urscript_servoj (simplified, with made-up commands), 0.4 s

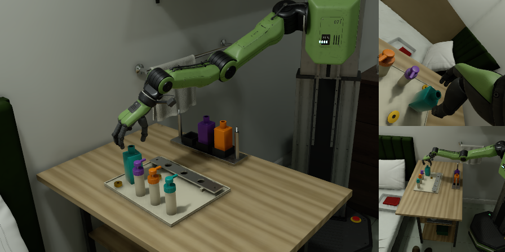R joints 55 35 39 -64 12, 633 -588 917, -12 -17 -98, 77 -63 2, 62, tips 15 8 124, 24 85 126, 6 85 126, -10 40 66. Torso joints 686. Base. Camera 1759 19 1505, -86 -31 -40, -32 95 -5
servoj([0.9621, 0.6072, 0.6814, -1.1123, 0.2066])
rq_move(90)
set_thumb([0.015, 0.008, 0.124])
set_index([0.024, 0.085, 0.126])
set_middle([0.006, 0.085, 0.126])
set_ring([-0.010, 0.040, 0.066])
set_torso([0.686])
set_base([0.000, 0.000, 0.0000])

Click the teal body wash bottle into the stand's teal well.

servoj([0.9622, 0.6128, 0.6668, -1.0871, 0.2201])
